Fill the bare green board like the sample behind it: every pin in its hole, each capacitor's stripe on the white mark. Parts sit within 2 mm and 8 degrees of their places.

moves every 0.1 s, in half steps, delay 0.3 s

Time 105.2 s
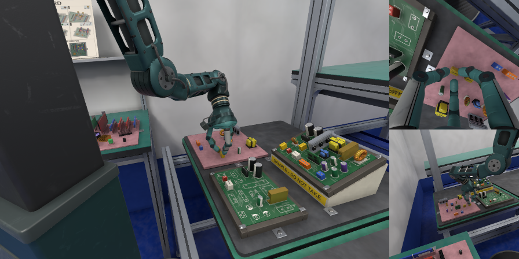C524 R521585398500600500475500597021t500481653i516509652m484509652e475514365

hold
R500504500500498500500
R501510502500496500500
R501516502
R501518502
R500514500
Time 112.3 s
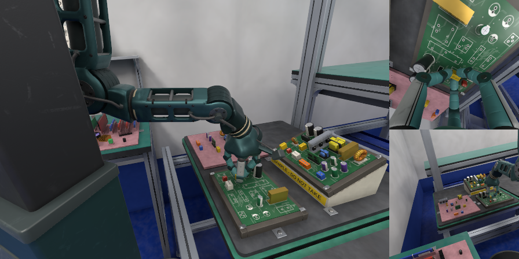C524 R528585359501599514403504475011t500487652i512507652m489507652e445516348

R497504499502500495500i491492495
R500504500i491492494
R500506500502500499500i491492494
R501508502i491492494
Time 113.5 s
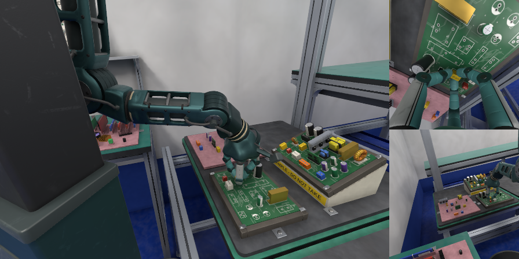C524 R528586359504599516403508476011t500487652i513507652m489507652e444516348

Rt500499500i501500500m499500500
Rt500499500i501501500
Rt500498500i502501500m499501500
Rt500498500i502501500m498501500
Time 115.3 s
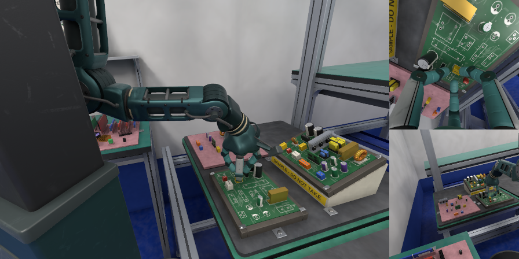C524 R528581361504599515404508474024t500480652i518510652m482510652e443516348

R499494629494454496500
R500500635492452497500
R499500638492450497500
R497500639493450499500
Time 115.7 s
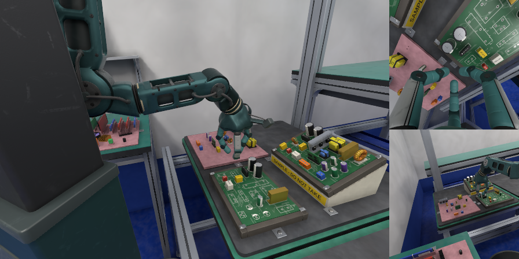C524 R527576380503599511413508451024t500480652i518510652m482510652e447516344

R497500639493450499500
R499502638494450501500
R499504633494452501500
R500510614496458502500
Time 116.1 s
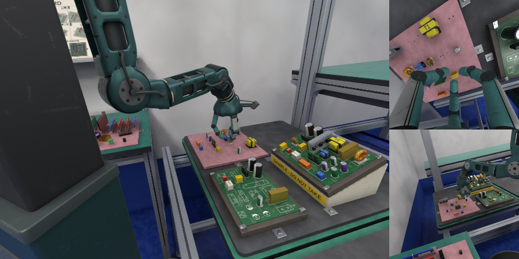C524 R527576410502600505437505423024t500480652i518510652m482510652e462517349

R499516590496466502500
R500516556498478501500
R500512527500488500500
R500510509503496501500
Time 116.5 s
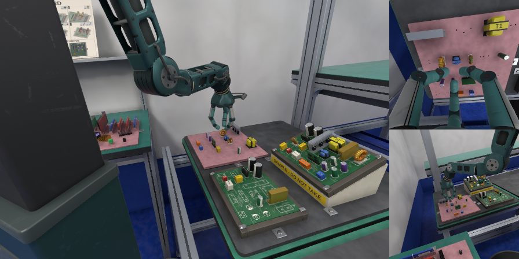C524 R526578436500600500465500406024t500480652i518510652m482510652e476514366

R501506502
R502504499
hold
hold
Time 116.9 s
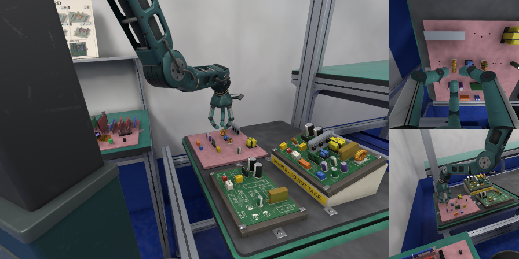C524 R526580441500600500473500404024t500480652i518510652m482510652e481511374

hold
hold
R500506500500498500500
R501512502
R501518502
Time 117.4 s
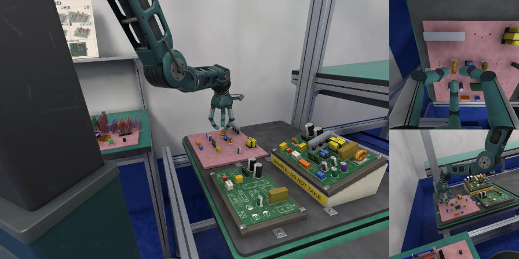C524 R526581441500600500473500404024t500480652i518510652m482510652e481511373

R501520502
R500516500
R499510498
hold
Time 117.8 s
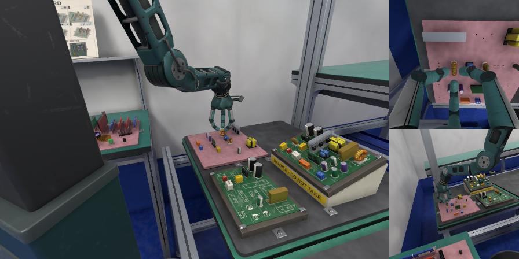C524 R526583441500600500474500404024t500480652i518510652m482510652e482510374

R500502500
Rt500502500i498499500m502499500
Rt500504500i496498500m504498500
hold
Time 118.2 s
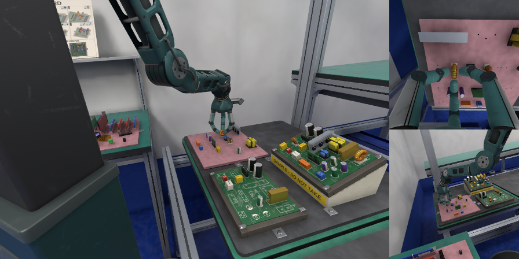C524 R526585441500600500474500404024t500480652i518510652m482510652e482510375

Rt500504500i496498500m504498500
Rt500504500i496498500m504497500
Rt500504500i496498500m502499500
Rt500501500i498499499m502499499
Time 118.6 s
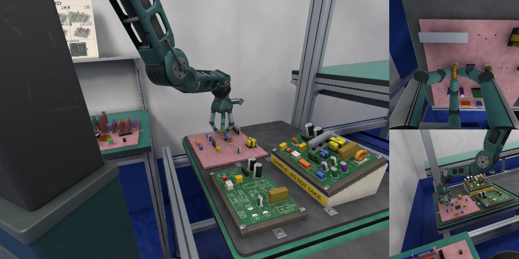C524 R527586442500600500474500404017t500484652i515508652m485508653e482510375

Rt500503498i494497496m507496496
Rt500506496i490494494m511494494
Rt500505497i493496496m508495496
hold
R500496500
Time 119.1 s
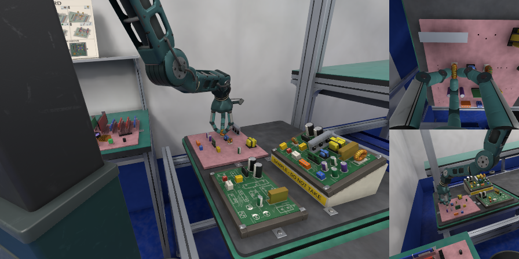C524 R526585442500600500474500404013t500486652i513507652m487507652e482510375

R500492500t500505498
R500488500i493496496
R500486500m508495496
R500490500
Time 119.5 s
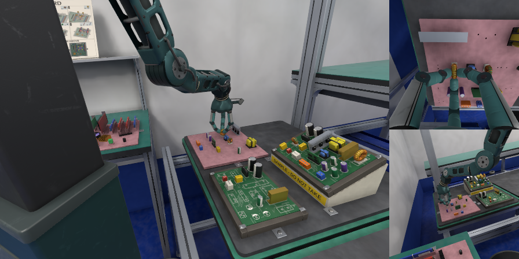C524 R526585441500600500474500404012t500486652i513507652m488507652e482510375

hold
R500498500t500506497
hold
R500498500
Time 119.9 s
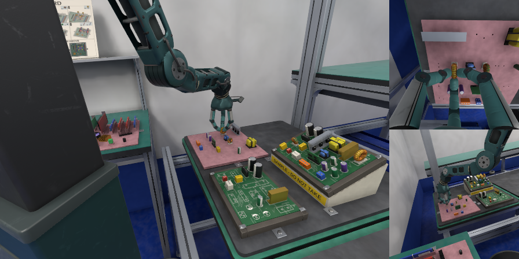C524 R526583441500600500474500404012t500486652i512507652m488507652e482510374

R501492493
R504482482
R509462452503500501500
R514446423505500502500
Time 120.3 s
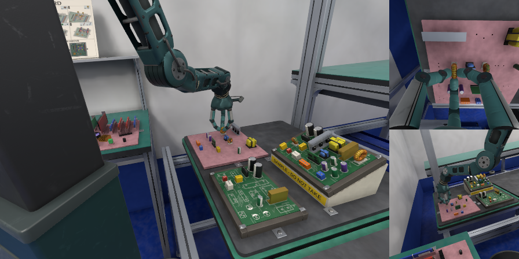C524 R526583441500600500474500404012t500486652i512507652m488507652e482510374

R521440392505500502500
R524446373506500504500t500507497i492494496m509494495
R526466363506500504500i491494495m510494494
R527486360506500504500i491494495
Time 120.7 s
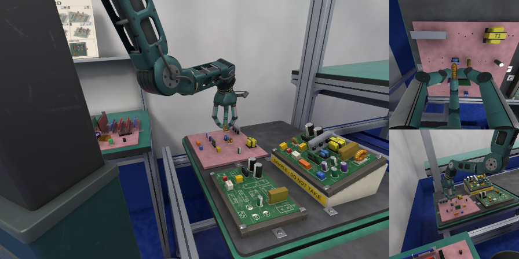C524 R529574429499600503474503404012t500486652i512507652m488507652e478513366

R528496362505500504500i491494495
R528500362505500504500i491494495m509494495
R527502360505500502500
R527502360505500502500
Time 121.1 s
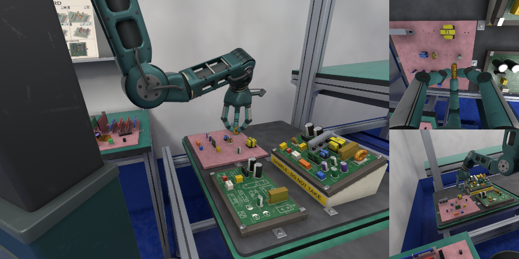C524 R534567400497600509473508404011t500486652i512507652m488507652e471516353

R527502360506500504500
R530500361506500504500i491494495m509494495
R530502361506500504500i491494495m509494495
R528508362505500504500i492493495m509494495
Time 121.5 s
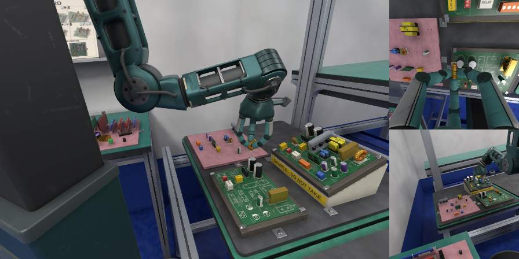C524 R540567371496599514473512405011t500486652i512507652m488507652e471517348

R525522377505500504500i492493495m509494495
R521538397504500503500i492493495m509494495
R514548432i492493495m509494495
R507550465500500500500i492493495m509494495
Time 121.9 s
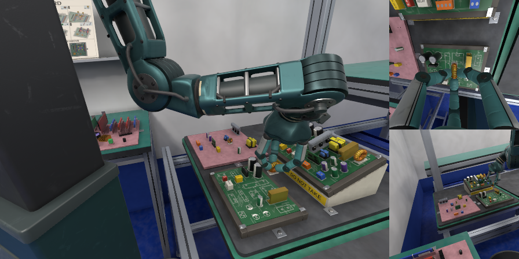C524 R545568343493598519472517405011t500486652i512507652m488507652e481514340

R502540486i492493495m509494495
R500522496t500508496i492493495m509494495
R500512500i492493495m509494495
R501508502i492493495m509494495
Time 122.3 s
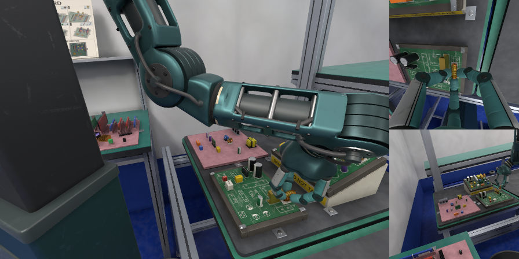C524 R548578330492597522472519406011t500486652i512507652m488507652e490510332

Ri492493495m509494495
R500500500i492493495m509494495
Ri492493495m509494495
Ri492493495m508494495
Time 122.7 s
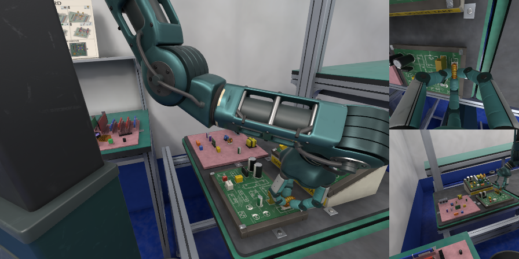C524 R548581330492597521472518406011t500486651i512507652m488507652e492510331

Ri492493495m508494495
Ri492493495m508494495
Ri492493495m509494495
Ri492493495m509493495
R500500500i492493495m508493495
R500502500499500503500i492493495m508493495
R500504500i492493495m508493495
R501504502499500503500i492493495m508493495
R501504502i492493495m508493495
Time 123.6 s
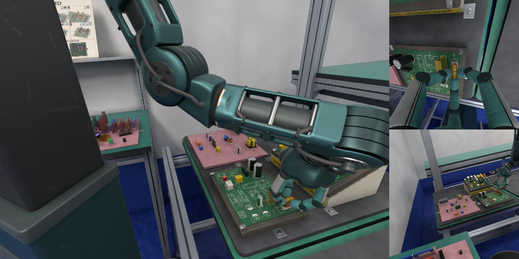C524 R548581330492597521472518406011t500486651i512507652m488507652e492510331

R500504500i492493495m508493495
R498504501i492493495m508493495
Ri492493495m508493495
Ri493492495m508493495
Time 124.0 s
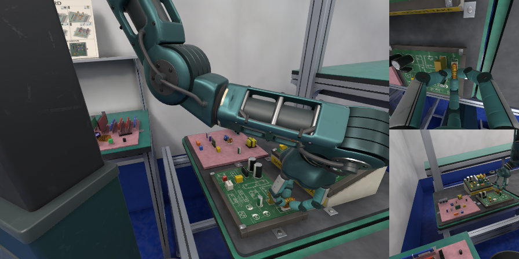C524 R548582330490597520472517406011t500486651i512507652m488507652e493509331

Ri493492495m508493495
Ri493492495m508493495
Ri493492496m508493495
R500502500i493492496m508493495
Rt500506497i494494497m506495496
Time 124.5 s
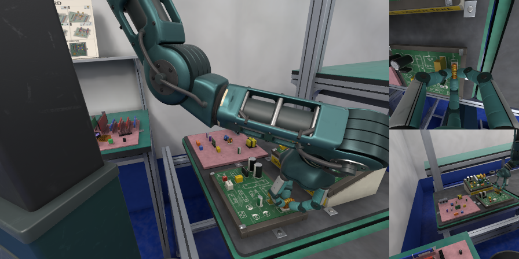C524 R548583330491597520472517406011t500486651i512507651m488507652e493509331

Rt500502499i498498499m502498499
R500500500t500499500i500500499m499500500
Rt500499500i501501500m499501500
Rt500498500i502501500m498501500
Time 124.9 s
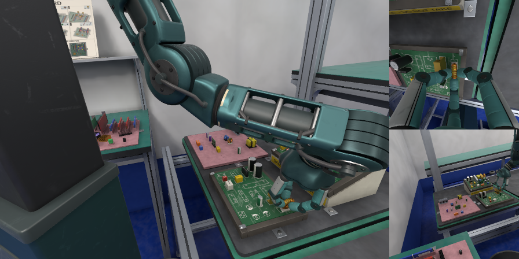C524 R548583330490597520472517406012t500486651i512507652m488507652e493509331

Rt500498500i502501500m498501500
Rt500497500i503502500m497502500
Ri502501500m497502500
Rt500498500i502501500
Rt500498500m498501500
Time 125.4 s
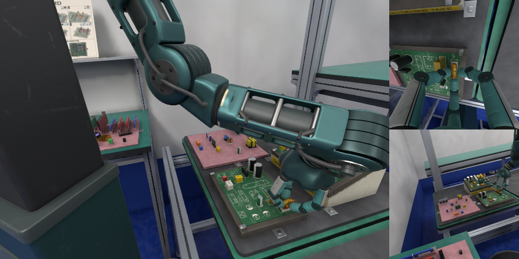C524 R548583330491597520472517406017t500484652i515508652m486508652e493509331

hold
hold
hold
R500492500
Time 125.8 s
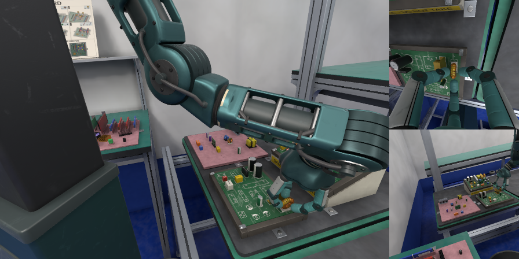C524 R548583330491597520472517406022t500481652i517510652m483510652e493509331

R499484503
R493472513500496500500i501500500
R486462525499490498500t500501500i499500500m501499500
R470468551497482495500t500502500i497498499m503498499
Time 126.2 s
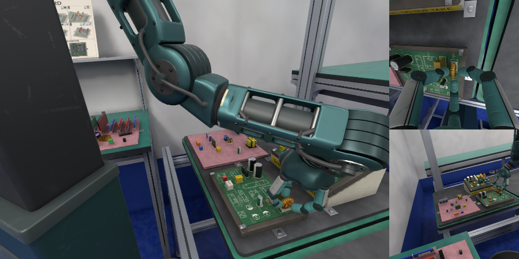C524 R548582330491597520472517406024t500480652i517510652m482510652e493509331

R455480579498472492500t500501500i499500500m501499500
R442492602497464490500t500501499i498499499m503499499
R436498612495460491500t500504498i494497497m506496497
R432500616495460491500t500500501i499500500m501500500
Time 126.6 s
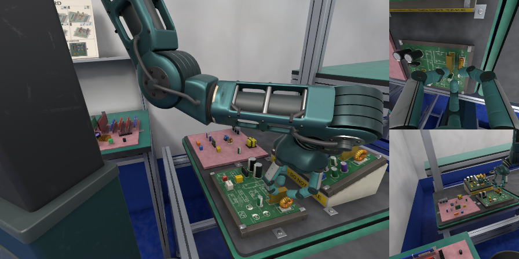C524 R545576336491598519479517404022t500481652i517510652m483510652e487512335

R433500618495458491500t500502500i497498499m503498499
R432502618495458491500t500505498i495497497m506497497
R432502618496458493500t500498501i503502502m497502502
R434500617496458493500
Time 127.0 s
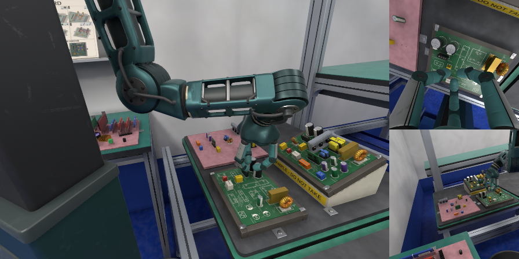C524 R532575359494599513508513401014t500483651i513507650m487507650e472516346

R435502619496458493500
R435514619495458496500
R437528613494460496500
R447540599495466496500
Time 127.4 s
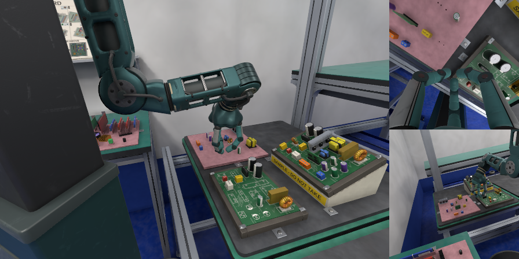C524 R517575384497600506539507408016t500482652i514508651m486508652e462517348

R458544580499474498500
R474534550500482500500
R488520524500492500500
R496512509
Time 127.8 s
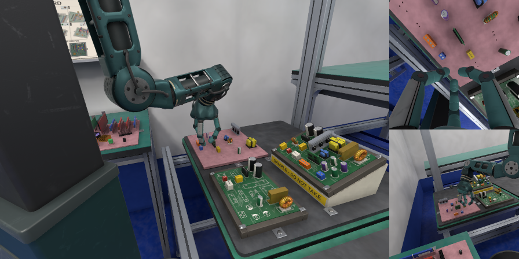C524 R504580407500600500564500423021t500481653i516509652m484509653e465517351

R500508504
hold
hold
hold
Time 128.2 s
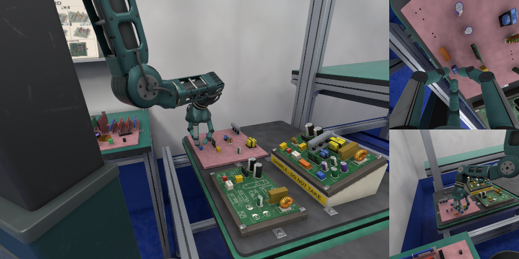C524 R500585414500600500570499428021t500481653i516509652m484509653e467517355

hold
R500500500500498500500
hold
hold
R500506500
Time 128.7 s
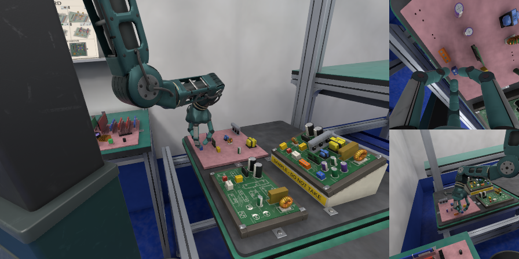C524 R501586414500600500570500428021t500481653i516509652m484509653e467517355

R500510500500498500500
R500514500
R502518499
R502516499
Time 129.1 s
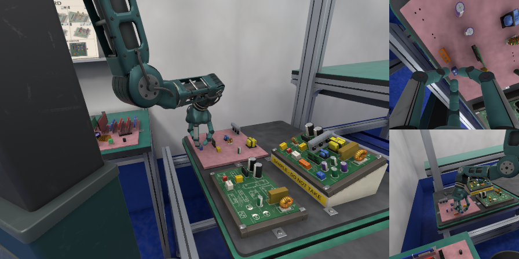C524 R500587414500600500570500429021t500481653i516509652m484509653e467517355

R500510500
hold
hold
Rt500503500i498499500m503498500
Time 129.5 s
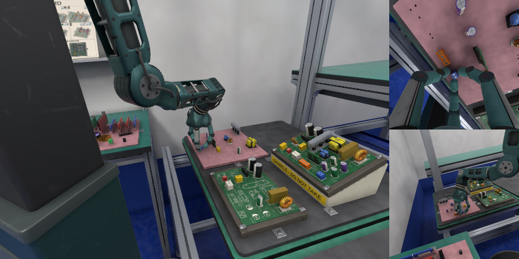C524 R501590414500600500571500429021t500481653i516509652m484509653e468517356

Rt500505500i496498500m505497500
Rt500505500
Rt500505500i496497500m505497500
Rt500502499i497498499m503498498
Rt500505497i493496496m508496495
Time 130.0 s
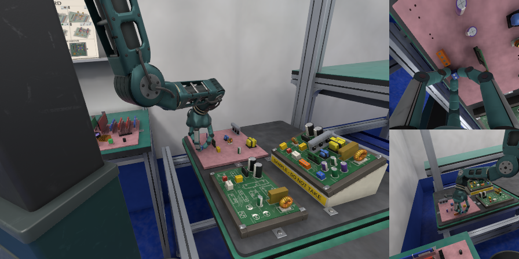C524 R501590414500600500571500429015t500484653i514508653m487508653e468517356

Rt500508495i489494493m511494493
Rt500509495i489494493m511493493
Rm511494494
R500496500
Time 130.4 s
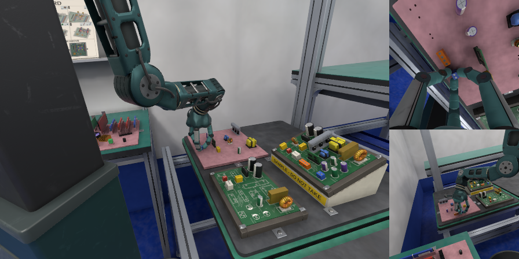C524 R501590414500600500571500429013t500485653i513508653m488507652e468517356

R500492500
R500488500
R500486500
R500490500
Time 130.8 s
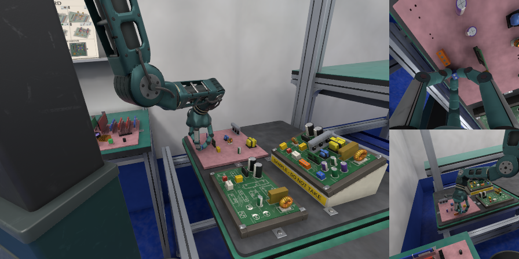C524 R501589414500600500571500429012t500486652i513507652m489507652e468517356

hold
hold
hold
R500492496500496500500
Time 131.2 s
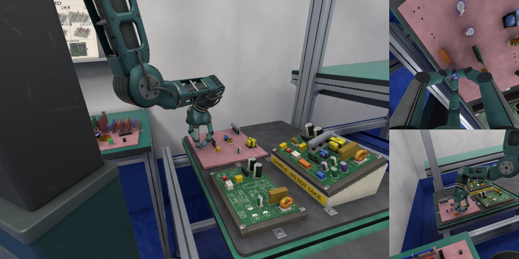C524 R501587414500600500571500429012t500486652i513507652m489507652e468517355

R503482487504486498500
R508468467511466490500
R513458446518446482500
R515466429519428468500
R517480419520418456500
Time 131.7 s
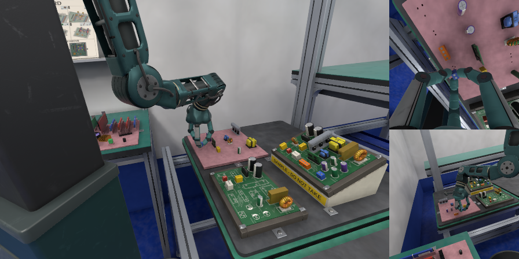C524 R501585412501600502576500435012t500486652i513507652m489507652e467517354

R518490412507412452500
R520498409488408450500
R523502409472406454500
R525502408461408459500
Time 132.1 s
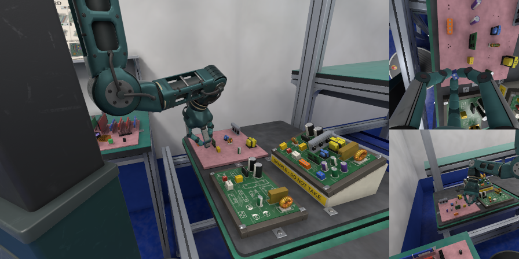C524 R505578397520595523597484482012t500486652i513507652m489507652e457517346

R527500408452410468500
R527500408446410478500
R528500409444408491500
R529500408445408503500
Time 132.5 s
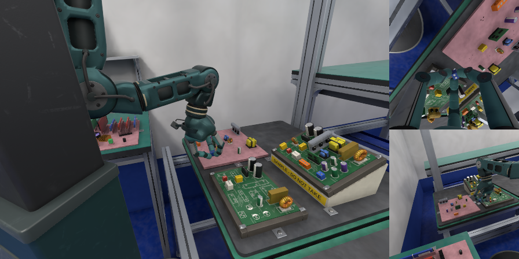C524 R510578378534591523576459551012t500486652i513507652m489507652e448516340

R531500412455406517500
R530500415465408527500
R528502414473408527500
R527506412483406520500
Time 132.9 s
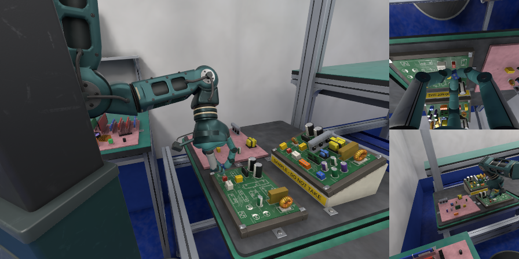C524 R516578358525596509522485596012t500486652i513507652m489507652e446516340

R524514416490410512500
R522526428496422505500
R515530447497444499500
R511524469496468497500
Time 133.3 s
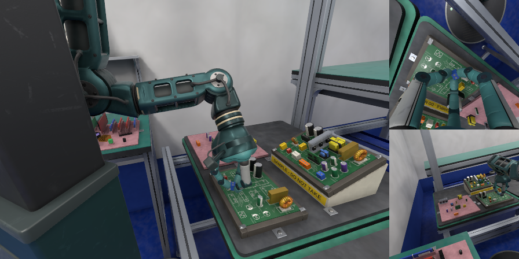C524 R521579340503600504457498590012t500486652i513507652m489507652e446516345

R507516487496486497500
R503510496499494498500
hold
R500502500
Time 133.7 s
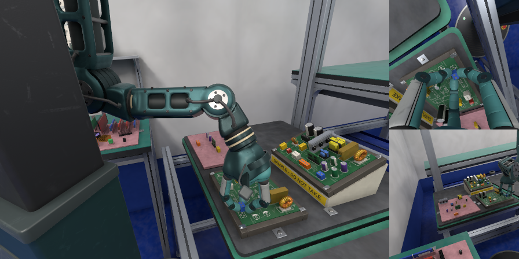C524 R523584330500600503429498570012t500486652i513507652m489507652e446516350

R500502500
hold
hold
hold
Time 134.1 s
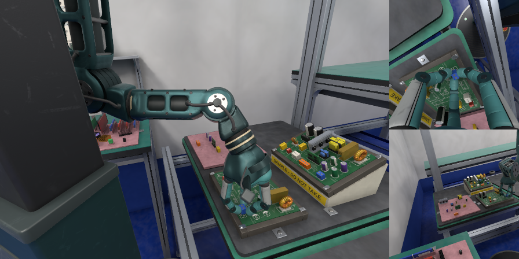C524 R523585330501600503428499569012t500486652i513507652m489507652e446516350

R500502500
R500504500
R500504500502498499500
R500504500
R500504500500500500500
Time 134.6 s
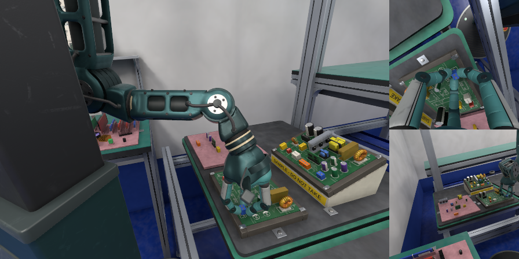C524 R523586330501600503428499569012t500486652i513507652m489507652e446516350

R500504500
R500504500
hold
hold
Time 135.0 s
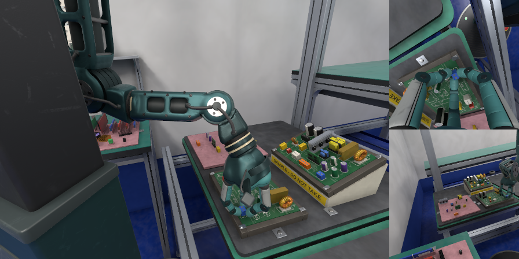C524 R523587330501600503427499569012t500486652i513507652m489507652e446516350

hold
R500502500
R500504500t500506498i492495496m508496496
Rt500502499i497498499m503499499
Rt500499500i501500500m499500500
Ri501501500m499501500
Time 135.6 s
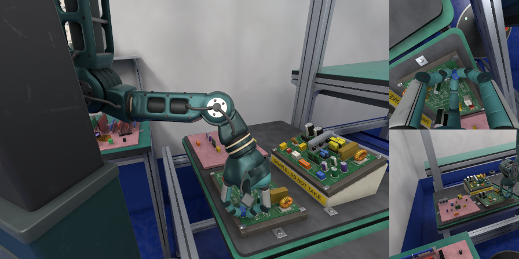C524 R523587330501600503427499569012t500486652i513507652m489507652e446516350

Rt500498500i502501500m499501500
Rm498501500
hold
Rt500499500m498501500
